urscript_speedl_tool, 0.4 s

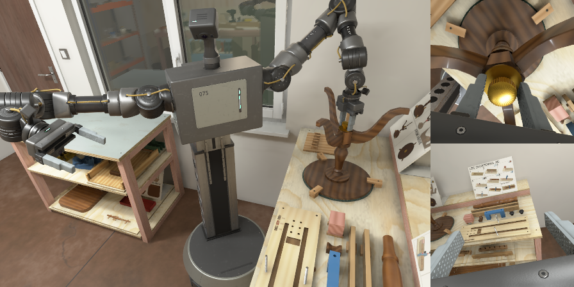R -353 357 578, 90 34 -26, -29 3 -96, 110. L 509 612 1059, 0 100 0, 25 0 -97, 43. Base. Camera 907, -5 53 85, 100 9 0

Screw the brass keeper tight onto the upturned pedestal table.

speedl(in_tool([0.000, 0.000, 0.000, 0.00, 0.00, 0.00]), a=5) # right
rq_move(0) # right
speedl(in_tool([0.000, -0.002, 0.001, -0.01, 0.00, -1.95]), a=5) # left
rq_move(155) # left
set_base([0.000, 0.000, 0.000])
